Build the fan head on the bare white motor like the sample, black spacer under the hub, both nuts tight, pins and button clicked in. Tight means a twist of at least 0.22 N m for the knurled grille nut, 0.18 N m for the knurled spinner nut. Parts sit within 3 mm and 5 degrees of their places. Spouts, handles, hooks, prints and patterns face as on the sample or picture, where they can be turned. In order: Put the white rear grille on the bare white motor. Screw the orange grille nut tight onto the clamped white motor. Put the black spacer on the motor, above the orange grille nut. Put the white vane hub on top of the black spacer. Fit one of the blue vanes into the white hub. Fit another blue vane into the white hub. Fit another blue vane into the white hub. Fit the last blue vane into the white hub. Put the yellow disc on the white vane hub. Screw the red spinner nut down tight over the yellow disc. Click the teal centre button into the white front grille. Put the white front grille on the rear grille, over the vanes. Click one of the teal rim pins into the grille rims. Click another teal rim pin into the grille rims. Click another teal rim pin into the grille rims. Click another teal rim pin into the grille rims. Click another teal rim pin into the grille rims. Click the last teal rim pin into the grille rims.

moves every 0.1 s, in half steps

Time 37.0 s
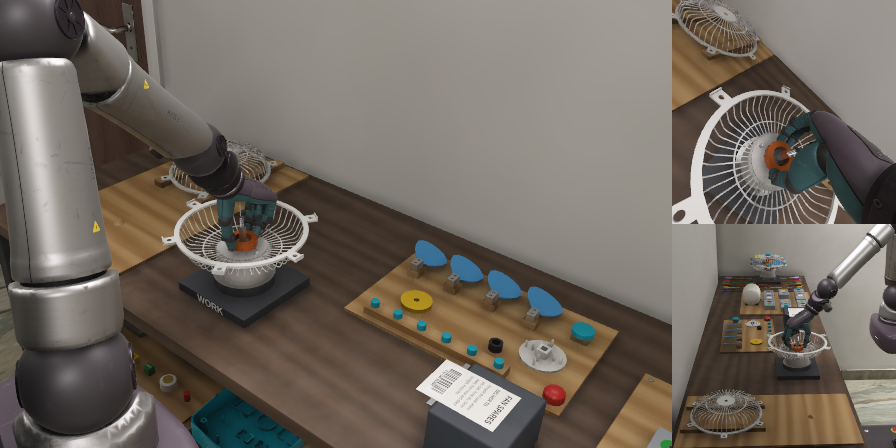C531 R467660505498600501552501585038t515519624i524572625m506572625r490543556l478542550e430549420

R501500502498562496500e398532531
R501502502498582496500
R503500501498604496500
R501500502500620496500
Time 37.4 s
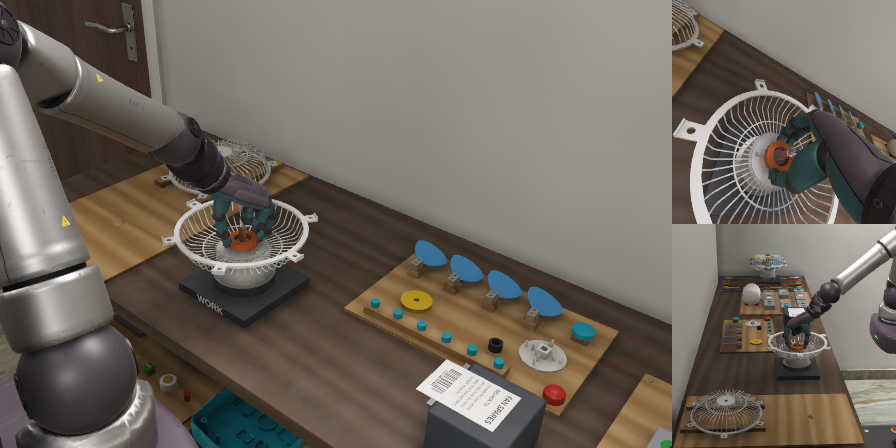C531 R467660506498600501584501554038t515518624i524571625m506572625r490543556l478542550e412556426

R501500502500628496500
R501500502498630496500
R503500501499632498500
R502500499497632499500
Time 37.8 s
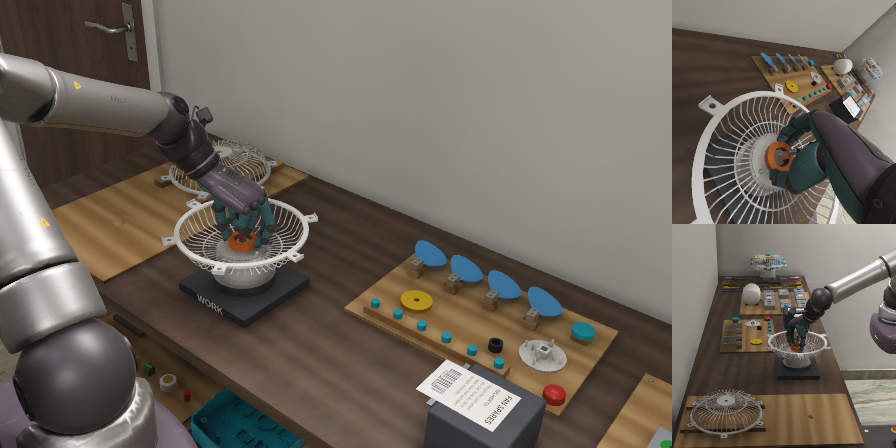C531 R468660506500600502597501474038t513518624i524571625m506572625r490543556l478542550e398571438

R502500499497632499500
R502500499497630499500
R500500500497628499500t506524494i499491498m500490497
R500500500498616501500
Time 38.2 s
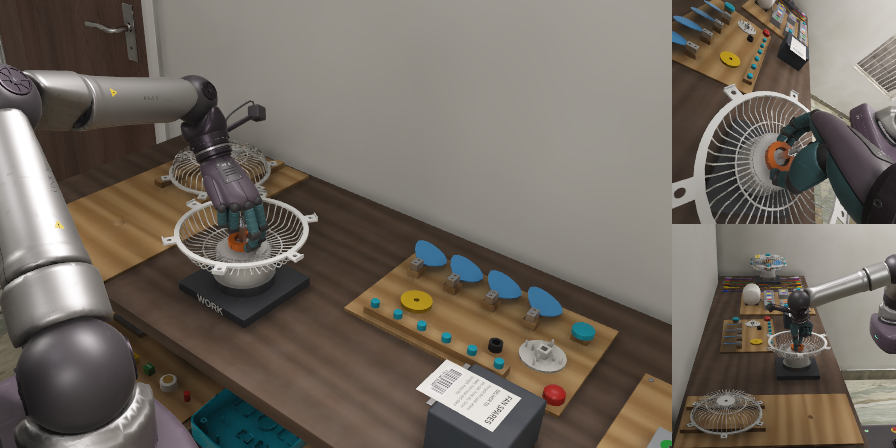C531 R468660505501600501553500415038t513519624i524572625m506573626r490543556l478542550e403584453

R500500500496596502500
R502500499496564502500
Rt506521495i498489498m500487497
hold
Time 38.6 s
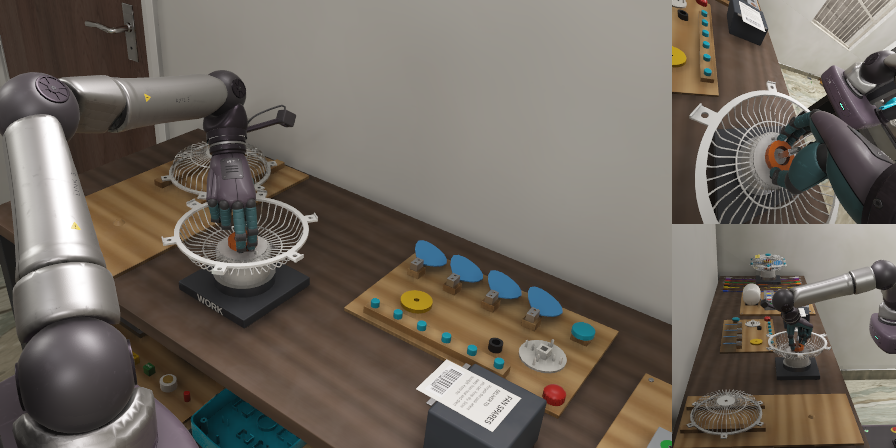C531 R468661505501600500520500402038t514520624i523573625m506574626r490543556l478542550e411589460

hold
R502500499500500500500
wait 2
Rt503512498i499493499m500493498
Rt500501500i500499500m500499500
Rt500498500i500502500m500502500
